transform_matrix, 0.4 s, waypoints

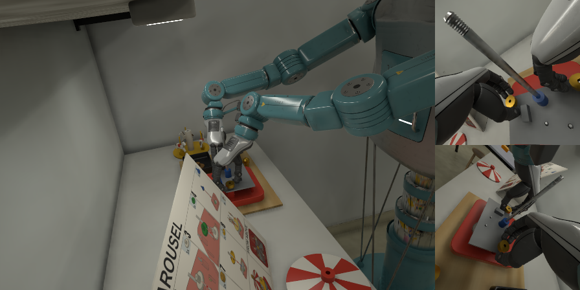R 598 -138 880, 0 0 -100, 22 98 0, 31, tips 15 24 124, 24 69 125, 6 70 126. L 585 -14 880, 0 -1 -100, -87 -49 0, 31, tips 16 -24 125, 24 -70 125, 6 -70 125. Base. Camera 624 678 1338, -3 -90 -44, -99 9 -13
right matrix: -0.976 0.218 0.000 0.598 0.218 0.976 -0.005 -0.138 -0.001 -0.005 -1.000 0.880; gripper: 0.031; thumb: 0.015 0.024 0.124; index: 0.024 0.069 0.125; middle: 0.006 0.070 0.126
left matrix: 0.489 -0.872 0.002 0.585 -0.872 -0.489 -0.007 -0.014 0.008 0.001 -1.000 0.880; gripper: 0.031; thumb: 0.016 -0.024 0.125; index: 0.024 -0.070 0.125; middle: 0.006 -0.070 0.125
base: 0.000 0.000 0.000

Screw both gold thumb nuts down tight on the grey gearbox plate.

right matrix: -0.982 0.190 -0.003 0.598 0.190 0.982 -0.003 -0.137 0.002 -0.004 -1.000 0.880; gripper: 0.030
left matrix: 0.513 -0.858 -0.002 0.584 -0.858 -0.513 -0.002 -0.014 0.001 0.002 -1.000 0.880; index: 0.024 -0.069 0.125
